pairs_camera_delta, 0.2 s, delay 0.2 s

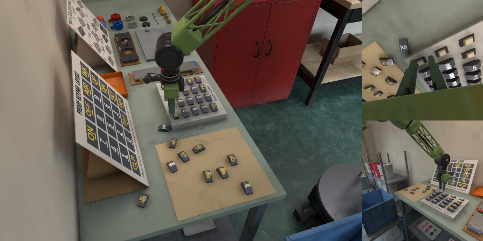R -35 -40 1042, 0 71 70, -7 -70 71, 27. Base. Camera 1613, 0 -71 -70

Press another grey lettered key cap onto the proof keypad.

position x=-28 y=+47 z=-17 rotation rx=+0.1 ry=+7.0 rz=+6.6 | base forward=+0 left=+0 turn_left=+0.0
